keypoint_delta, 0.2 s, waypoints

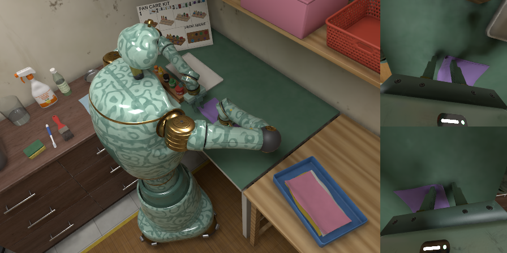R -3 1222 880, -6 100 8, -80 0 -60, 39. L -132 1222 1059, 7 99 -8, 80 -1 59, 33. Base. Camera 1237, -11 79 61, 99 14 0

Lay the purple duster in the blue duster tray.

R505501504484501488516501512 L504502504487501491510501507 B500500500
